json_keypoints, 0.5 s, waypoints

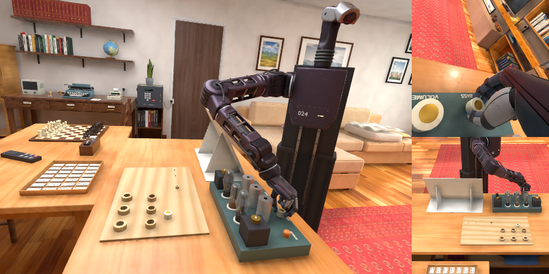R 427 -23 869, 4 1 -100, 1 100 1, 17, tips 14 23 104, 20 54 106, 5 53 105, -8 36 47, -18 35 43. Base. Camera 1074 27 1259, -85 -44 -28, -48 88 8
{"arm": {"points": [421.7, -23.7, 989.0, 426.5, -41.5, 868.9, 427.0, -4.1, 869.2], "thumb": [14.1, 23.4, 104.5], "index": [19.7, 53.7, 105.6], "middle": [5.3, 53.1, 105.0], "ring": [-8.3, 36.3, 47.0], "little": [-18.2, 34.9, 42.6]}, "base": [0.0, 0.0, 0.000]}

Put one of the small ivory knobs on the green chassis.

{"arm": {"points": [422.1, -23.1, 974.9, 427.0, -33.5, 854.9, 427.3, -11.1, 855.1], "thumb": [14.1, 38.4, 99.5], "index": [19.0, 45.4, 102.7], "middle": [5.4, 46.0, 101.9], "ring": [-8.4, 35.7, 46.7], "little": [-17.7, 34.2, 43.2]}, "base": [0.0, 0.1, 0.000]}
